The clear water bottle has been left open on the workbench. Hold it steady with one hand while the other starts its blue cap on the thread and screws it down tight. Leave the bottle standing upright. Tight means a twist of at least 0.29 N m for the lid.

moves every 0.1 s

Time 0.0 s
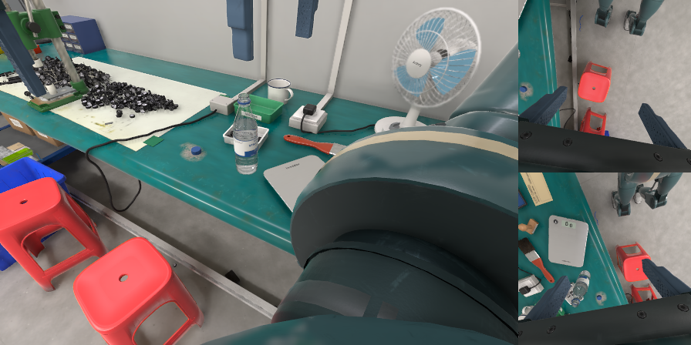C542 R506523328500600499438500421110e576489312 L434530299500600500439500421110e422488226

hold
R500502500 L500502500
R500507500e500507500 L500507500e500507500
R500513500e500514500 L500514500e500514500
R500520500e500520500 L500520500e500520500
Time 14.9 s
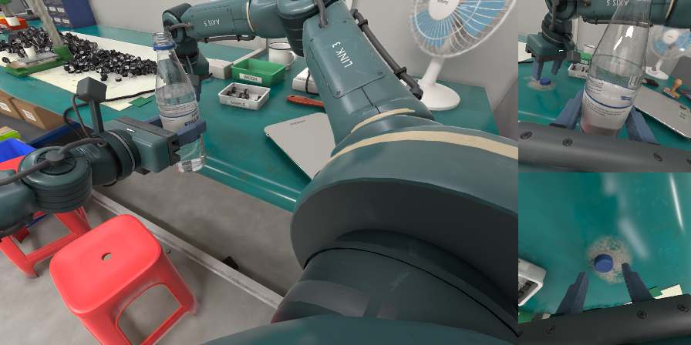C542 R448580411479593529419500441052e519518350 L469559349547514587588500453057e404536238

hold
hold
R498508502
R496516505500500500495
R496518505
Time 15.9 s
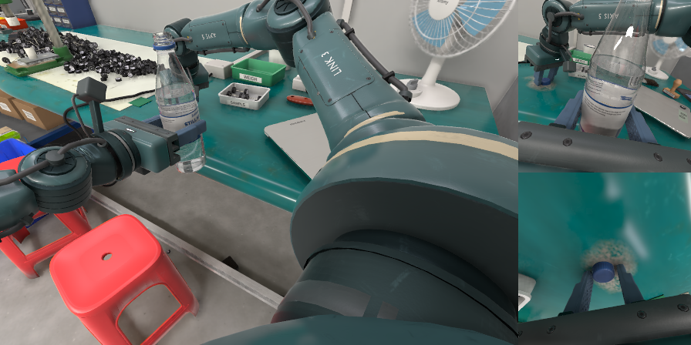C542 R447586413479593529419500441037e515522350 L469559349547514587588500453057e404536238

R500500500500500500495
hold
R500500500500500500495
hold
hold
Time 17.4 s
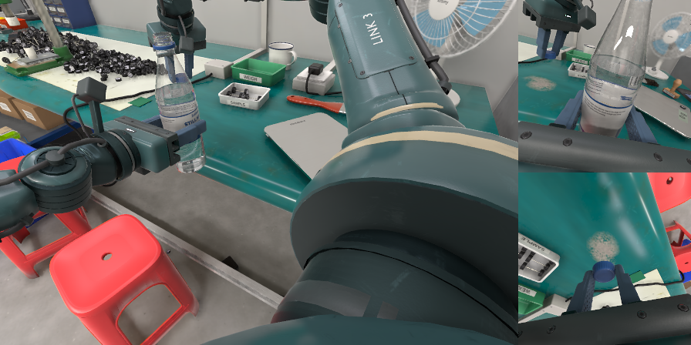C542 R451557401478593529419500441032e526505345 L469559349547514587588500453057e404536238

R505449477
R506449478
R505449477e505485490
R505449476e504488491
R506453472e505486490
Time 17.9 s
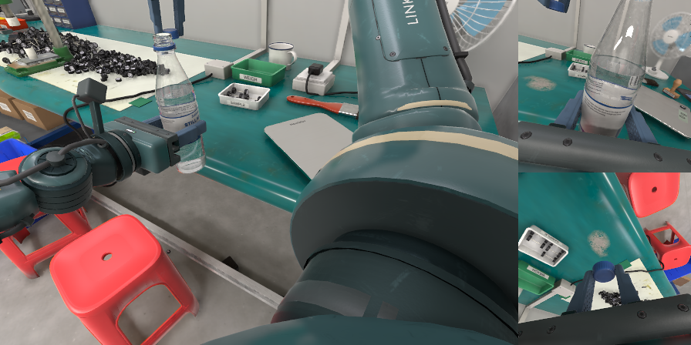C542 R454530389479593529419500441032e530497340 L469559349547514587588500453057e404536238

R508457466
R511467458
R513479453499500500500
R514490449
R514498447
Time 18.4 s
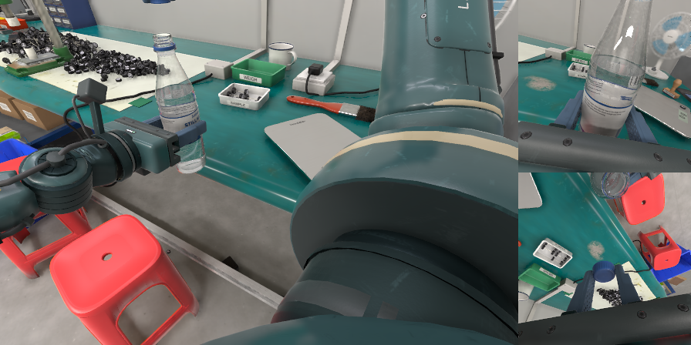C542 R460515367479593529419500441032e540490334 L469559349547514587588500453057e404537238

R514503448
R513506452
R509509465e514503498
R505511479
R502509491
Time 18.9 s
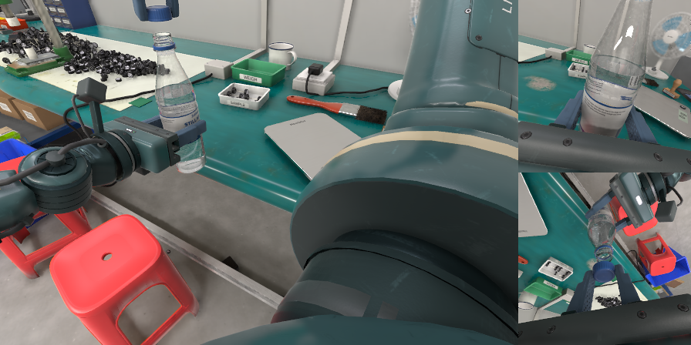C542 R466518346479593529419500441032e549489331 L469559349547514587588500453057e404536238

hold
hold
hold
R498503501
R497505501
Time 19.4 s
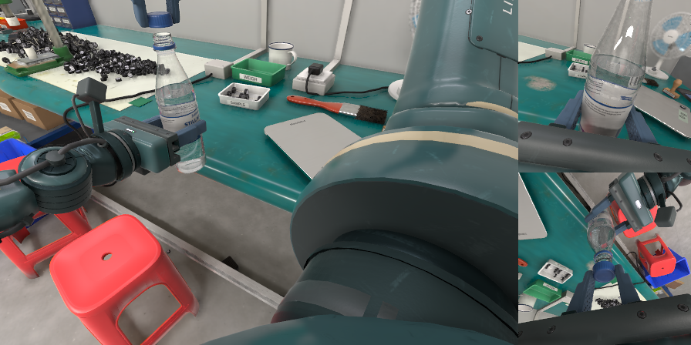C542 R466520346479593529419500441032e549490331 L469559349547514587588500453057e404536238

R497506501
R499505501
R501505500
R501504499
R501502500
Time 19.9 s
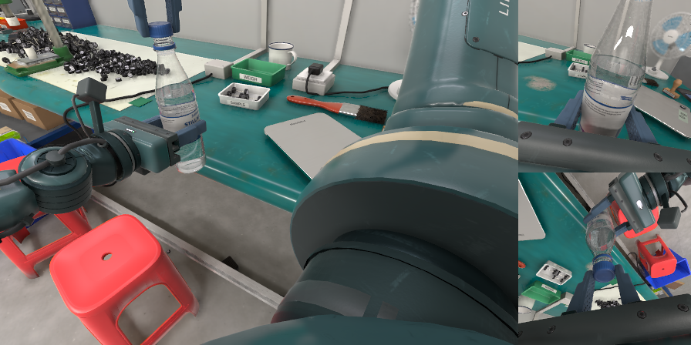C542 R466523346479593529419500441032e549490332 L469559349547514587588500453057e404536238

R500501501
hold
R499501501
R499501500
R499501499
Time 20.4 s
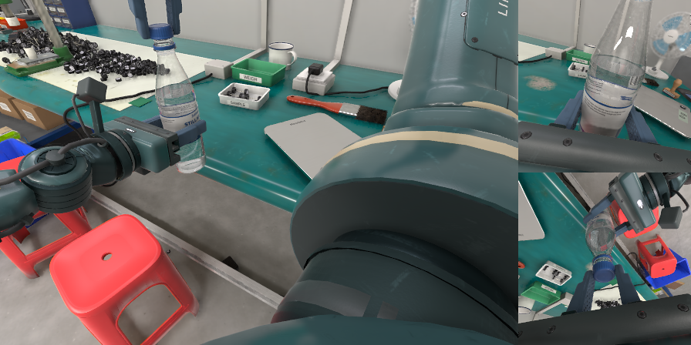C542 R465523346479593529419500441032e549491332 L469559349547515587588500453057e404536238

hold
R500500498
R501500499
hold
R501501501
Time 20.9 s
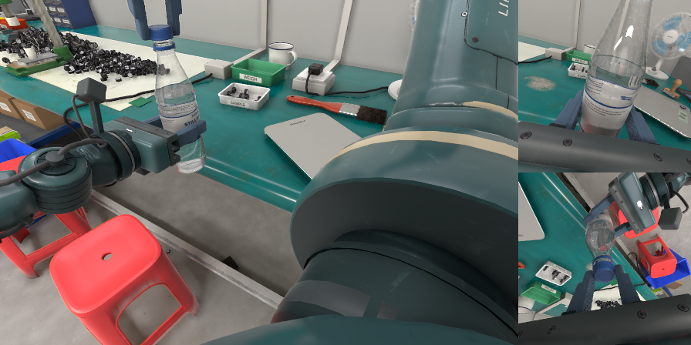C542 R465523346479593529419500441032e549491332 L469559349547514587588500453057e404536238

hold
R499501501 L500499500500499500504
hold
R499502500
R500503499
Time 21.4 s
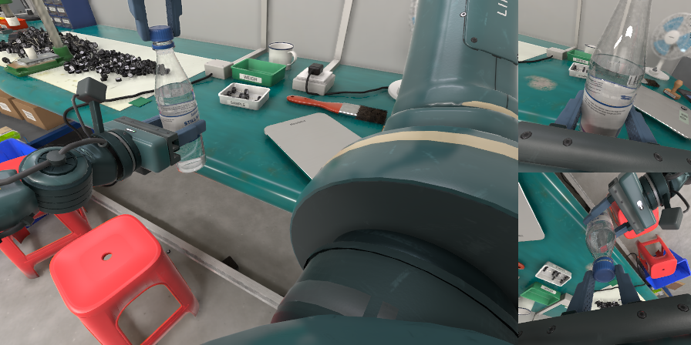C542 R465524346479594528419500441032e549491332 L468559350546514588589499454056e404536238

hold
R500502500
L500498500
hold
hold
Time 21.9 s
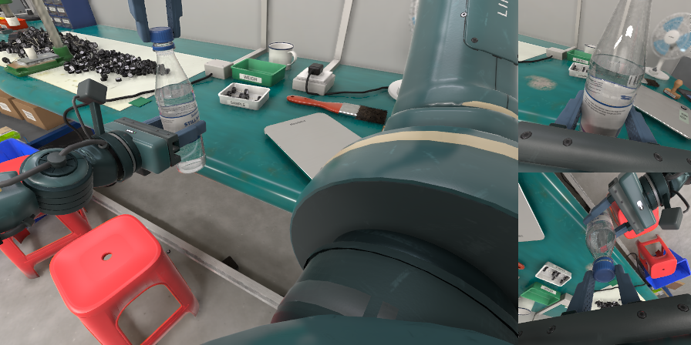C542 R465524346479594528419500441032e549491332 L468560349546514588589500454056e404537238

R498500501
R497498503
R497499502
L501500499501501501500
R499501501
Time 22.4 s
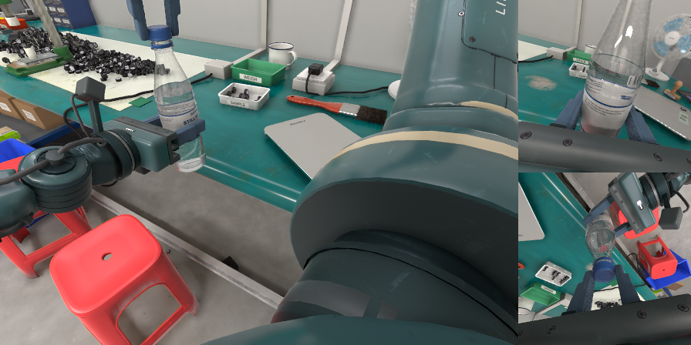C542 R465524346480594528419500441032e548490332 L468559350546514588589499454056e404536238

R499501501
R500501501
hold
R500501502
R499501502
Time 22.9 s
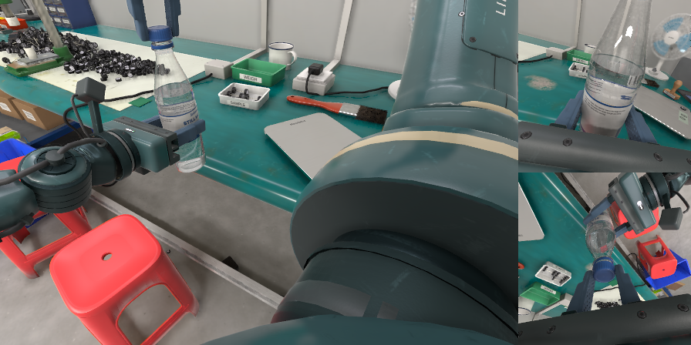C542 R465524346479594528419500441032e549491332 L468559350546514587588499453056e404536238

hold
R498501502
hold
R498501501 L502499498
hold
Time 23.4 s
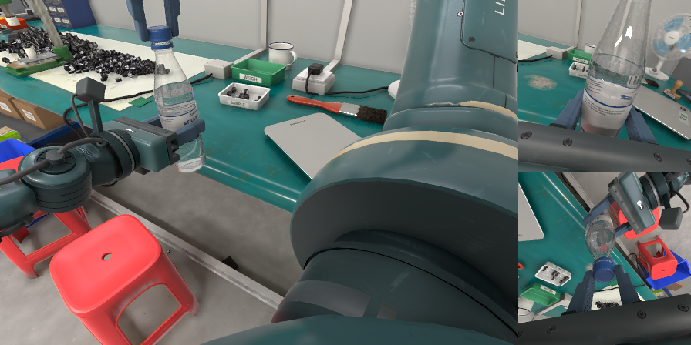C542 R465524347480594528419500441032e548490332 L468559350546514587589498454056e404536238

R499501500
hold
hold
R500501501
hold
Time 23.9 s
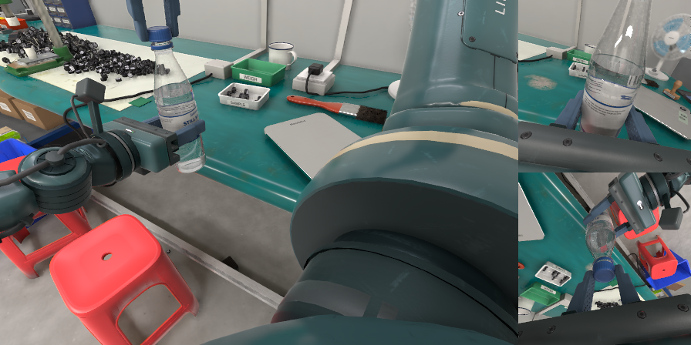C542 R465524346480594528419500441032e548490332 L468559350546514587588498453056e404537238

R499502501
hold
R498504502
R499505502
hold
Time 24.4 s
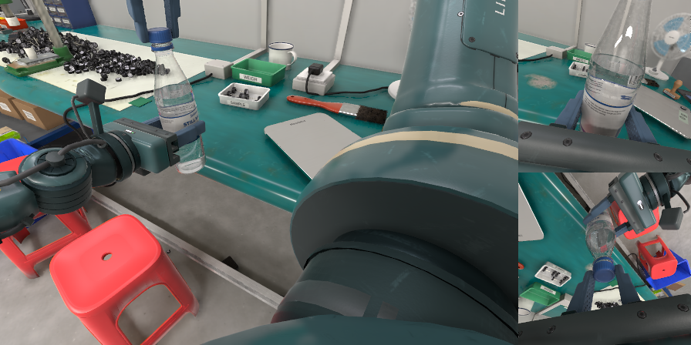C542 R465524346480594528419500441032e548491332 L468560350546515587588498453056e404537238

R499504501
hold
hold
R498500502
R497497503
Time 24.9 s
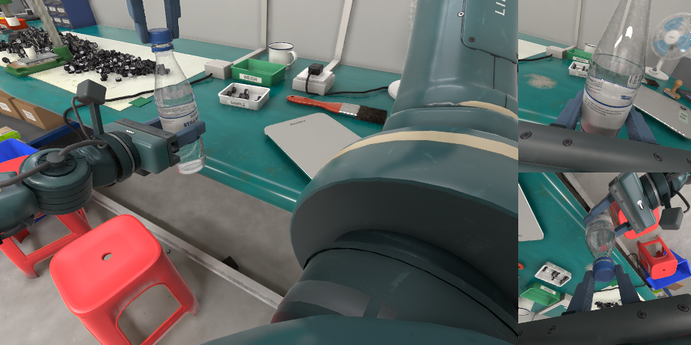C542 R465524346480594528419500441032e548490332 L468560350546515587589498453056e404537238

R497497503
R497500502
R498501501
R499501501
hold
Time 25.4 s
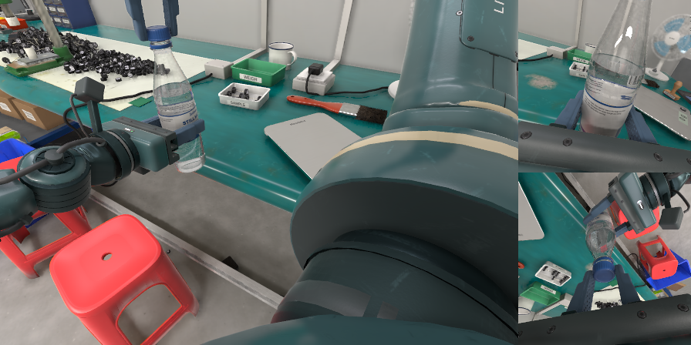C542 R464524347480594528419501441032e548490332 L468559350546515588589498454056e404536238

R500500502
R499501503
R498501503
R497501503
hold
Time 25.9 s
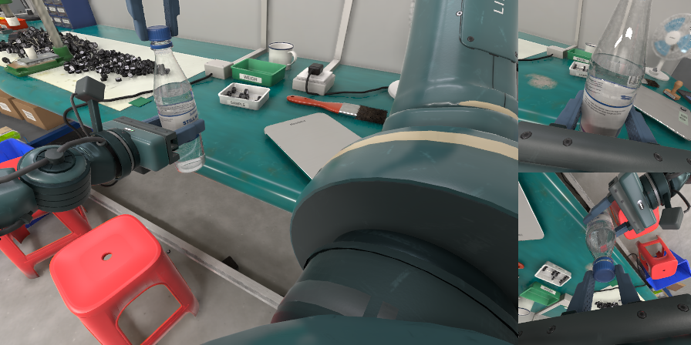C542 R464524347480594528419500441032e548490332 L468559350546515587589497454056e404536239

R497501502
hold
R497501501
R498501500
hold
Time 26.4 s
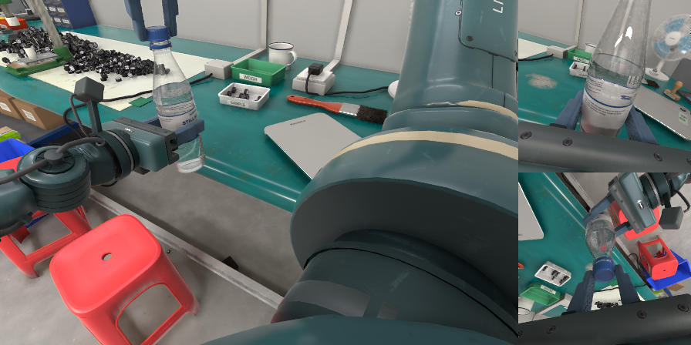C542 R464524347480594528419501441032e547490332 L468559350546515588589497454056e404536238

R499501500
R500501501
hold
R499502502
R498502503
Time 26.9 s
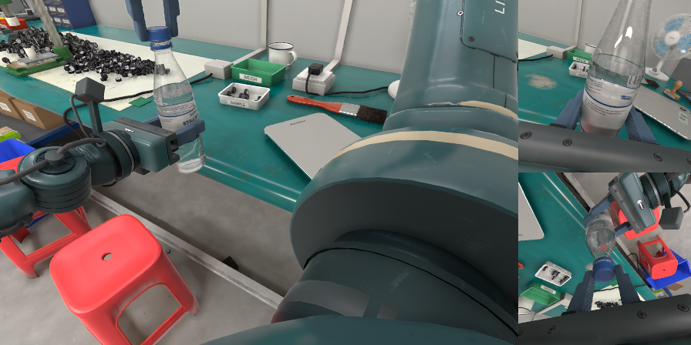C542 R464524347480594528419501441032e548490332 L468559350546515587589498454056e404536238

R498504503
R498505502
hold
hold
hold
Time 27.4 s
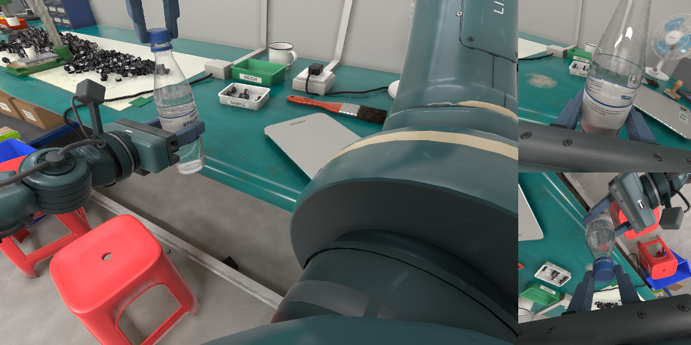C542 R464525347480594528419500441032e548490332 L468560350546515587589497454056e404537238

R497500502
R496497503
hold
hold
R498501501
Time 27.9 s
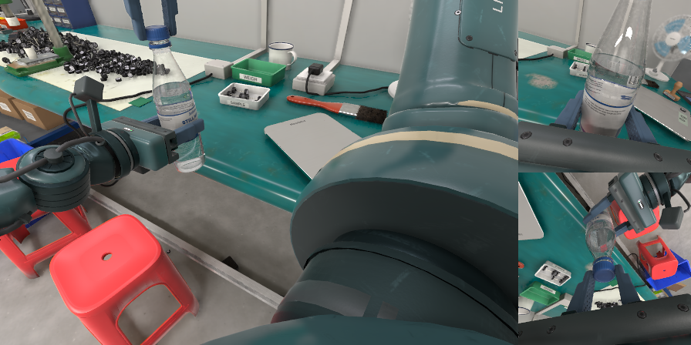C542 R464524347480594528419501441032e547490332 L468559350546515588589497454056e404536238

R499501500
R499501501
R499500503
hold
R498501504
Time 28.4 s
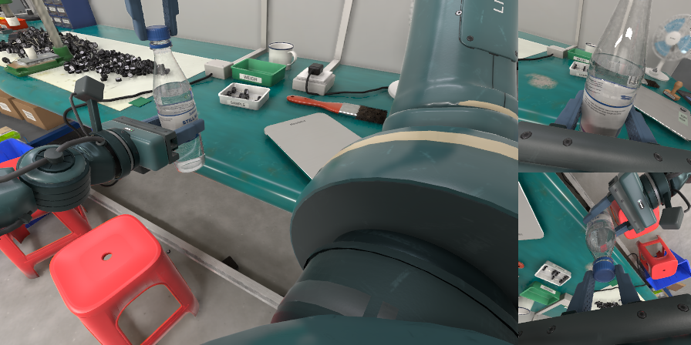C542 R464524347480594528419501441032e547490332 L468559350546515588589497454056e404536238

R497501504
R496501503
R496501502
R496501501
R497501501
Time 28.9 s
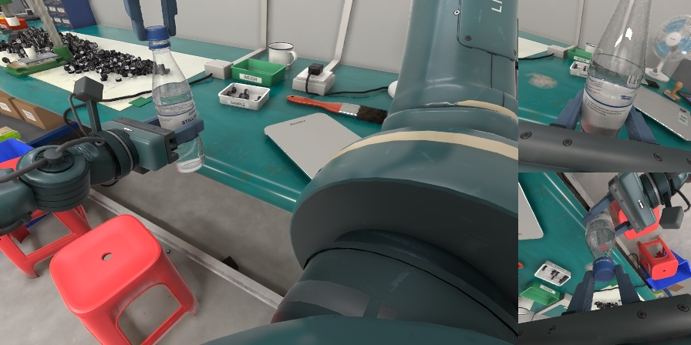C542 R463524347481594528419501441032e547490332 L467559350546515588589496454056e404536238

R498501500
hold
R499501500
R500501501
hold
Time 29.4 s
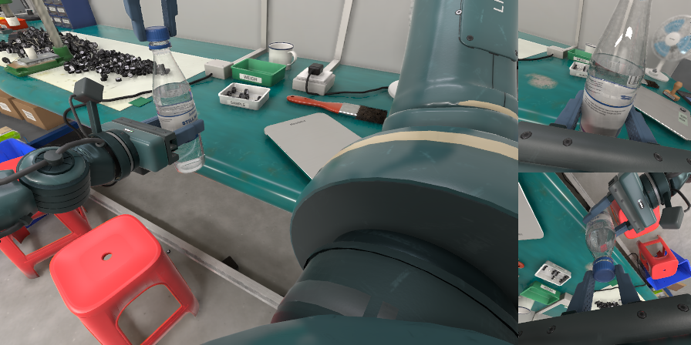C542 R464524347480594528419501441032e547490332 L468559350546514588589497454056e404536238

R498502502
R497502503
R497504503
R498505502
hold
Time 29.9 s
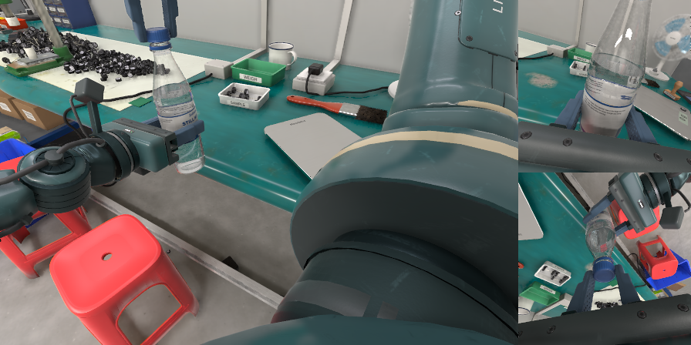C542 R464524347480594528419501441032e547490332 L468560350546515588589497454056e404536238

hold
hold
R500502500
R501500499
R503499498
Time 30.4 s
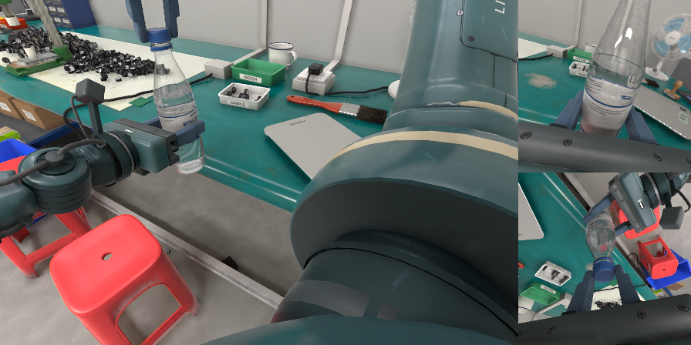C542 R464524347480594529419501441032e548490332 L468560350546515587589497454056e404536238

R503499498500500501512
R502500498500500501500
hold
hold
R500499500499499500500
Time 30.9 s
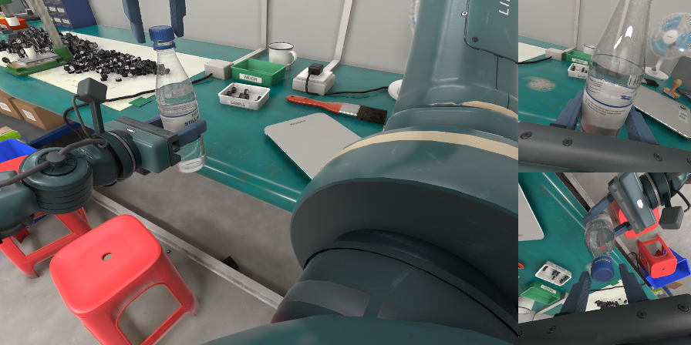C542 R465524346479593529419500441044e549490332 L469559349547514587588500453056e404537238

R500500499495496496500
R501501498490493491500
R501501498488491489500
R501501498488491489500
R501501498487491489500 L500499500
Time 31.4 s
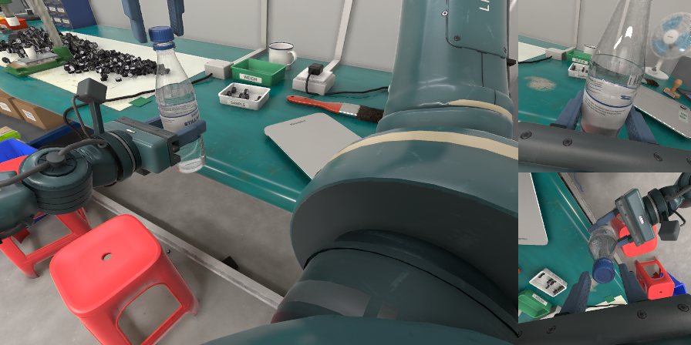C542 R466524345490599512427501431044e543490333 L469559349547514587588500453056e404537238

R501501498488492490500
R501501499493495494500
hold
hold
R500499500500500500500
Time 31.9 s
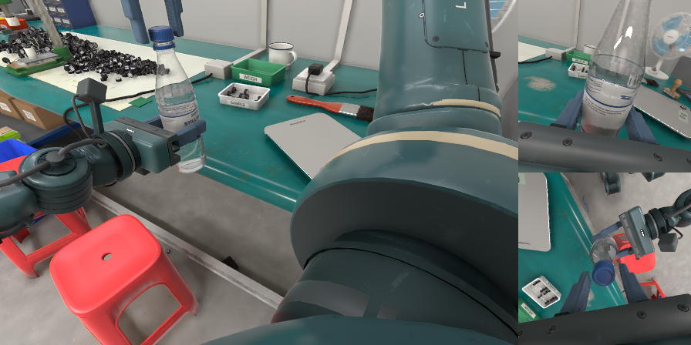C542 R466524345500600500433500426044e537490334 L469559349547514587588500453056e404537238

hold
hold
R501500499
R502500499500500500495
R501500499
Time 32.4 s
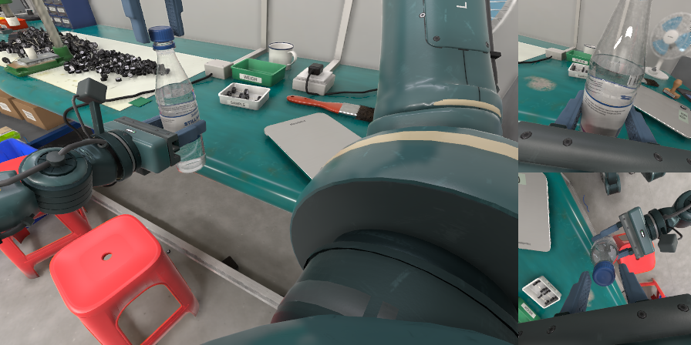C542 R466524345500600500433500426039e537490334 L469559349547514587588500453056e404537238

R500500499500500500495
hold
R500500500500500500495
hold
R500500500500500500495
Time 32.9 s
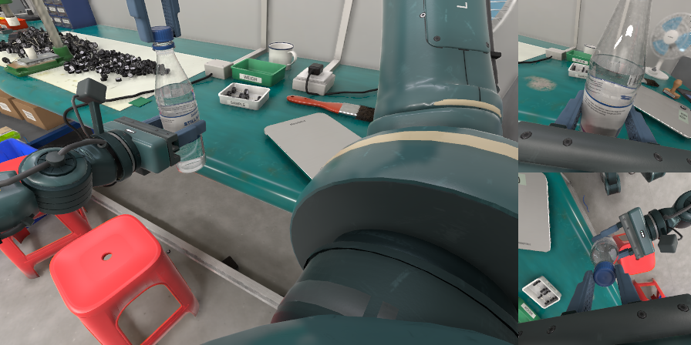C542 R466524345500600500433500426032e537490334 L468559349547514587588500453056e404537238

hold
hold
R500502500
R500503500500504500500
R500503500500523500500e500499499
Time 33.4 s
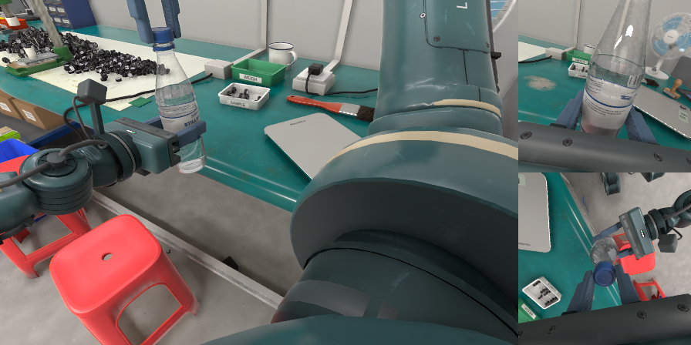C542 R466525345499600499431499427032e538490334 L469560349547514587588500453056e404537238

R500502500500543499500
R500501500500553500500
R500501499501556500500
R501502499500556500500e501493493
R500502499500556500500e500497497
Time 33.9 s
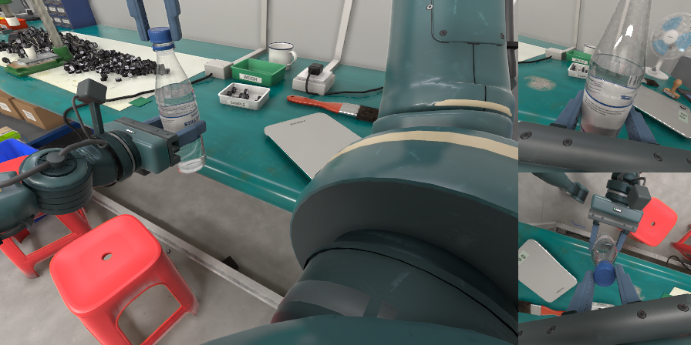C542 R466525345500600500400500508032e538486330 L469559349547514587588500453056e404537238

R500502500500557500500e500500501
R500501500500556501500e500500500
R500501500500556501500e501500500
R500501500500556501500e501501501
R499501500500556501500e501499499
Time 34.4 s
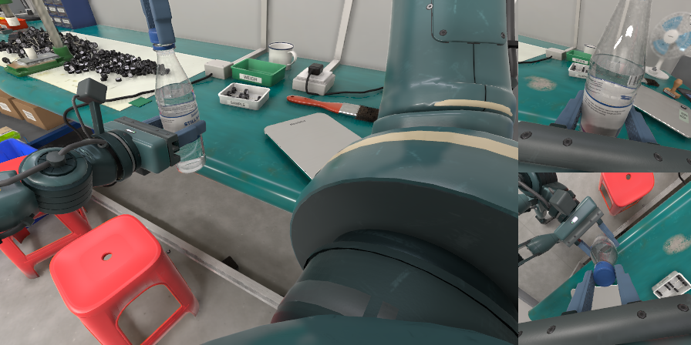C542 R467525345501600500453500589032e538486330 L468559349546514587588500453056e404537238

R499502500500557501500e501500500
R499501500501557501500e501502502
R499501500501556501500e502501501
R500501500501556501500e502502501
R500501500501556501500e502500500
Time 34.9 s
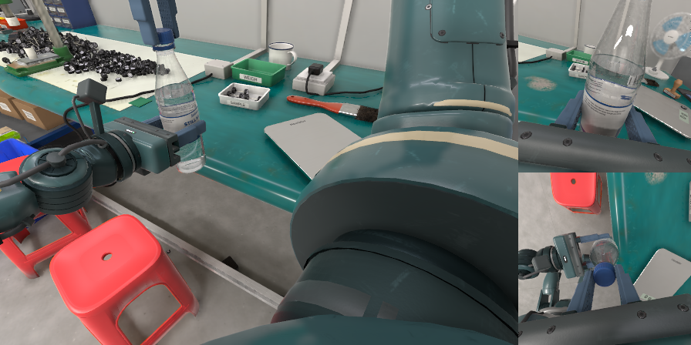C542 R467525345501600500551500586032e537486330 L468559349546514587588500453056e404537238

R499501501501556501500e502500500
R499500501501556501500e501500500
R499501500501556501500e501499499
R500501500501556501500e502500500
R500500500501556501500e501499499
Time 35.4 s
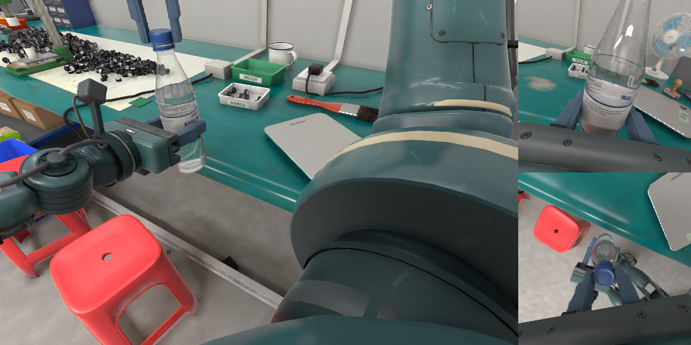C542 R467525345500600499600500503032e538486330 L469559349547514587588500453056e404537238

R500500501501555501500e501500500
R499500501501549500500e500498498
R500500500501541500500e500501501
R500500500501532501500
R500500501501523501500
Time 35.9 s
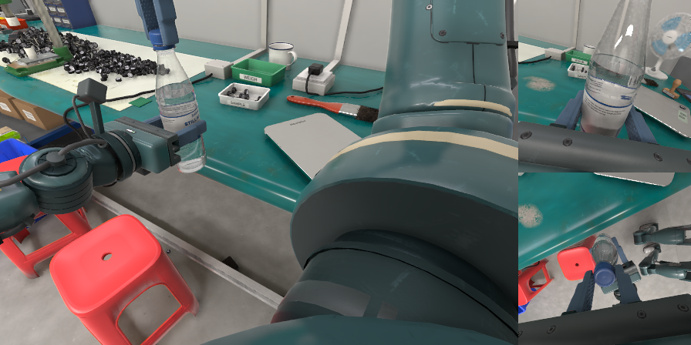C542 R467525345501600499574499433032e538486330 L469559349547514587588500453056e404538238

R499500501501514501500
hold
hold
L499499501500496500539
hold
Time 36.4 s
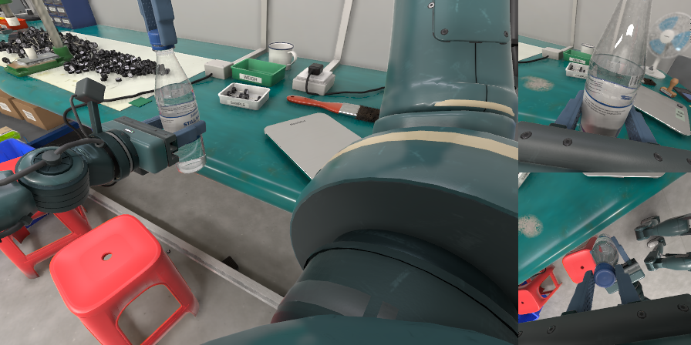C542 R467525345500600500564500424032e538485329 L469559349549514586587499451059e404538238

R500499500500503500500 L500501500500497501500
hold
R500498499
hold
L500500500
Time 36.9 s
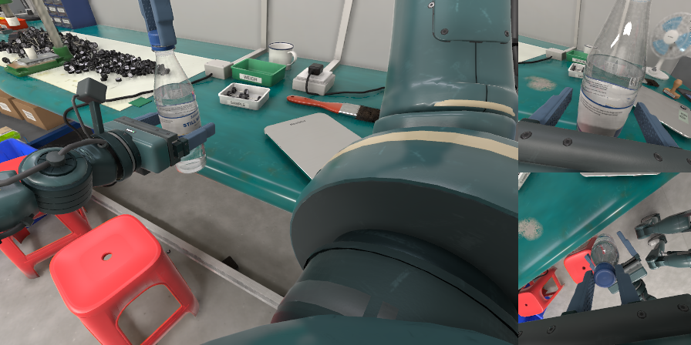C542 R467525345500600500562500422032e538485329 L469559349546514587588500453095e404536238

hold
R501499501
R504499507
R508499515
R513499525e506509508
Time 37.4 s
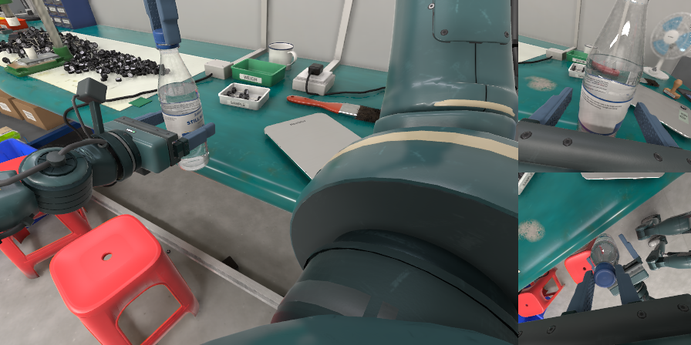C542 R468525348500600500562500422032e539485329 L469559349546514588588500453095e404536238

R517499533e507511510
R520499538e506510510
R521499540e505509508
R521499541e503509508
R522499541e500509508
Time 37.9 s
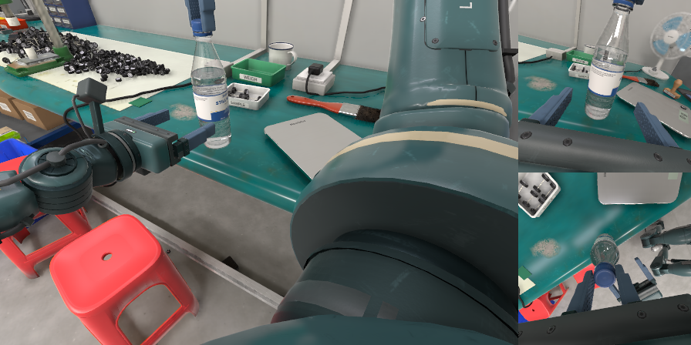C542 R478525367500600499563500422032e541491335 L469559349546514588588500453095e404536238

R522499542
R521500541
R520502538
R518504533
R513508524
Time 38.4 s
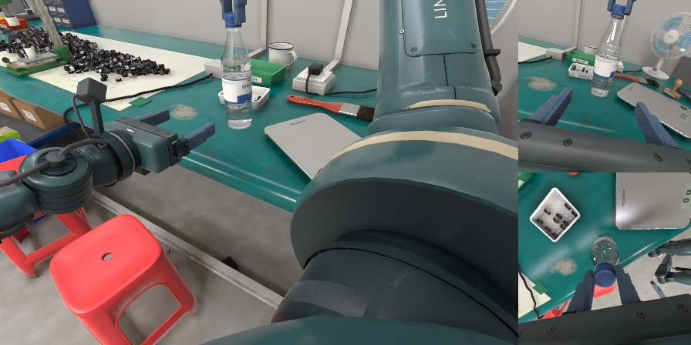C542 R488526388500600499563500422032e539495338 L468559349546514588588500453095e404536238

R507510515
R503510507
R501507502
R500504500
hold
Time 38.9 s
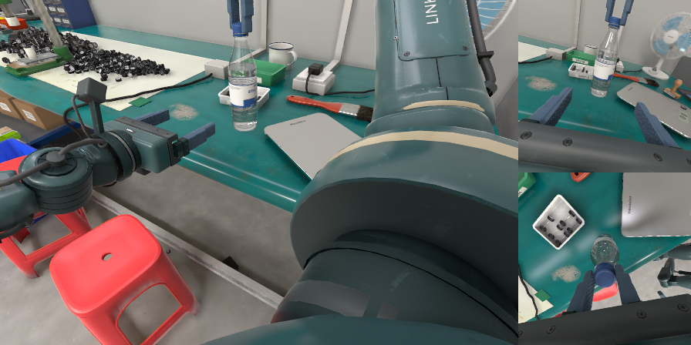C542 R490531393500600500563500422032e539497340 L469559349546514588588500453095e404536238

hold
hold
hold
hold
R500497499
